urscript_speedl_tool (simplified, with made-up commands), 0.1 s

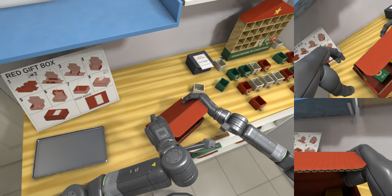R 186 668 423, -83 52 22, -19 -62 76, 3, tips 12 40 122, 23 58 123, 6 59 129, -10 43 56, -22 42 51. L 59 594 251, -1 96 27, 37 26 -89, 72, tips 15 -3 124, 24 -90 125, 7 -90 125, -10 -40 66, -22 -39 59. Base. Camera 795, 1 83 56, 100 -2 0

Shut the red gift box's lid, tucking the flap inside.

right: speedl(in_tool([-0.003, 0.001, -0.001, 0.00, 0.00, 0.00]), a=5)
right: rq_move(255)
right: set_thumb([0.000, 0.000, 0.000])
right: set_index([0.000, 0.000, 0.000])
right: set_middle([0.000, 0.000, 0.000])
right: set_ring([0.000, 0.000, 0.000])
right: set_little([0.000, 0.000, 0.000])
left: speedl(in_tool([-0.070, 0.023, 0.014, -0.05, 0.06, 0.62]), a=5)
left: rq_move(80)
left: set_thumb([-0.005, -0.050, 0.000])
left: set_index([0.000, 0.052, 0.000])
left: set_middle([0.000, 0.052, 0.000])
left: set_ring([0.000, 0.000, 0.000])
left: set_little([0.000, 0.000, 0.000])
set_base([0.000, 0.000, 0.00])
